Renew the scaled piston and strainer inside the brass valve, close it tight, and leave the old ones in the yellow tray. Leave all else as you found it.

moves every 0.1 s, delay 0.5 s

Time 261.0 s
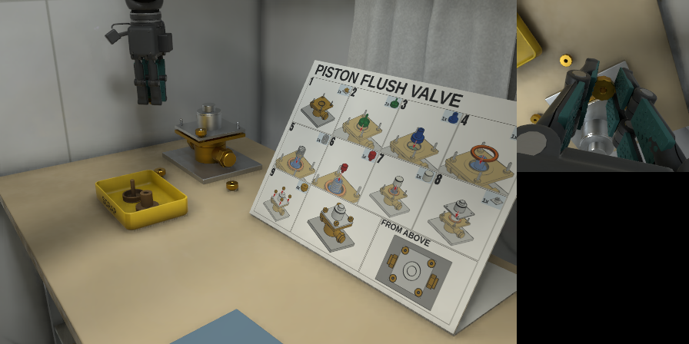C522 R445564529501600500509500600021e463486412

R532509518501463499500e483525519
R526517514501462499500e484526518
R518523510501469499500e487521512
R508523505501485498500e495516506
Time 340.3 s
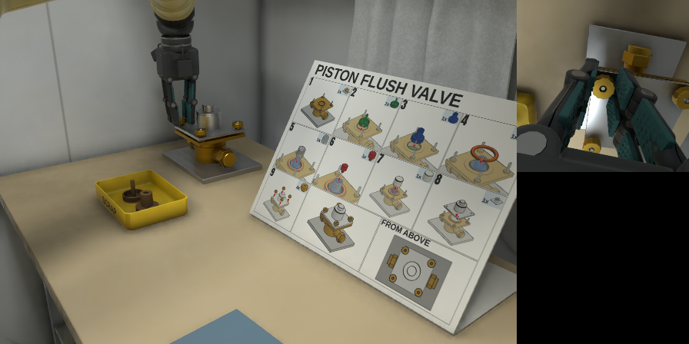C522 R458578532501600500593499536022e462492416

R500500501500552500500
R500500501500552500500e491489504
R500500501500552500500
R500500501499553500500e489489505
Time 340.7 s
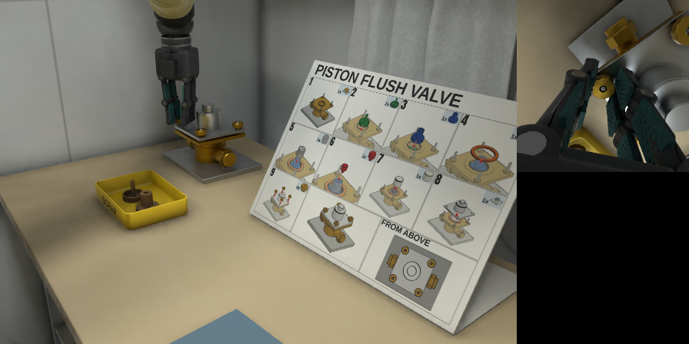C522 R457578532501600500591499458022e459487417

R500500500499545500500
R500500500500524500500
hold
hold
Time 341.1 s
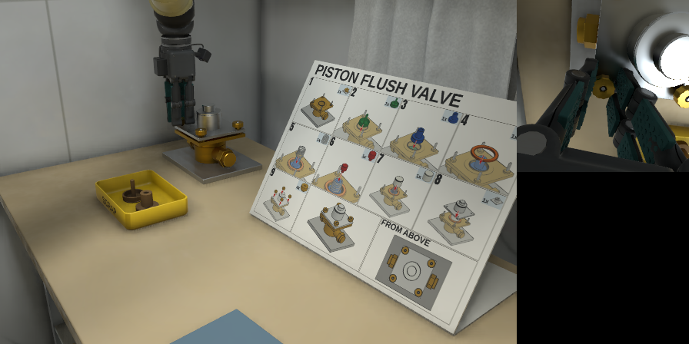C522 R457578532500600500524500403022e454481419

R500500500500497500510
R499500500500491500508
R499500500500474500500e506507497
R500500500500457500500
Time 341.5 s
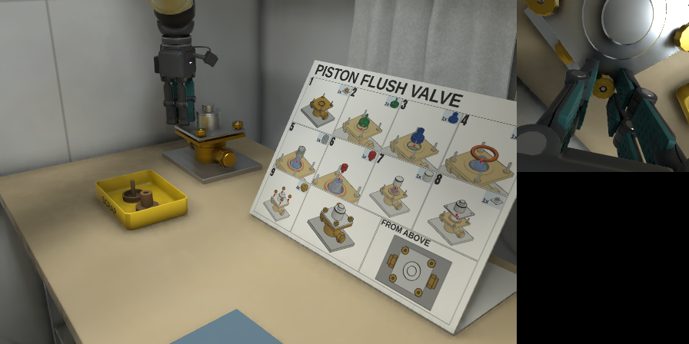C522 R457578532500600500473500404022e452478420

R500500500501450500500e511512495
R499499500501448500500
R500500500500448500500e509513496
R500500500500449500500
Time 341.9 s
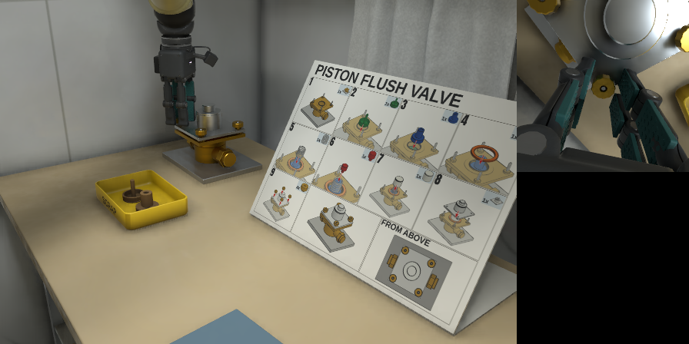C522 R457578532500600500479500402030e452478420

R500501500500449500500e508513496
R500500501501448500500
R500499500501448500500e507511497
R500500500500449500500
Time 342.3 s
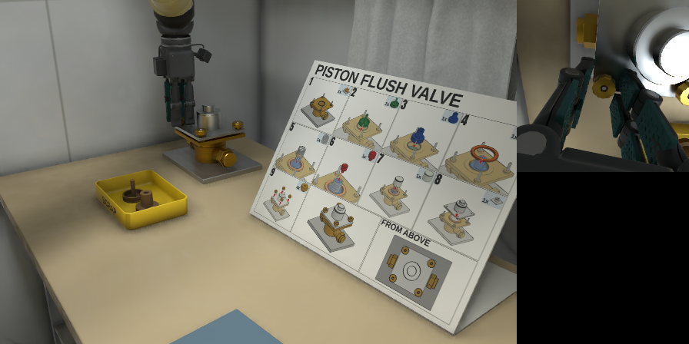C522 R457578532500600500549500413030e456483418

R500500500500449500500e505511498
R499500500500449500500
R499500500501449500500e505510498
R499500500501448500500
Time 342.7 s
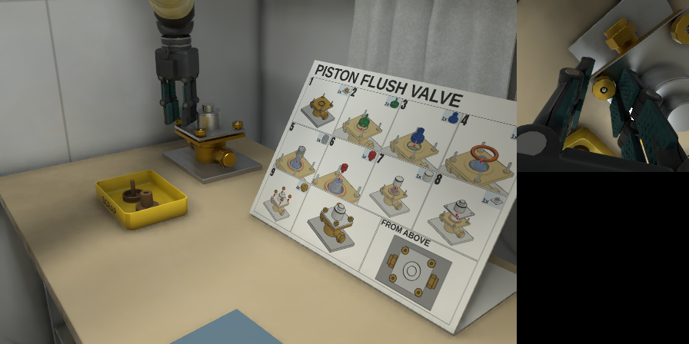C522 R457578532500600500596500474030e460488417

R500500499500448500500e504510498
R500500500500449500500
R500500500501449500500e506515497
R500499500501449500500
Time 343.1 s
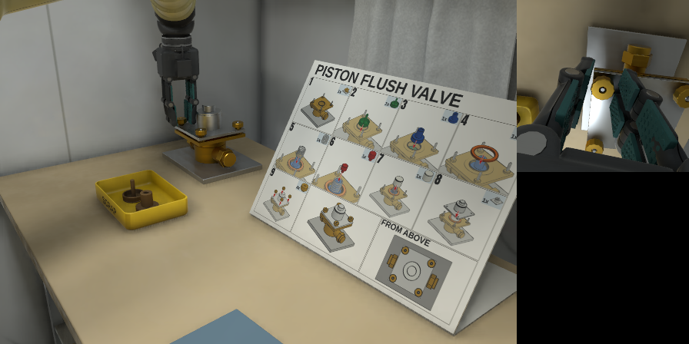C522 R457578532500600500587500550030e462493416

R501501500500451500500e502511500
R500500500500451499500
R499500500501451500500e503508499
R499499500501451500500
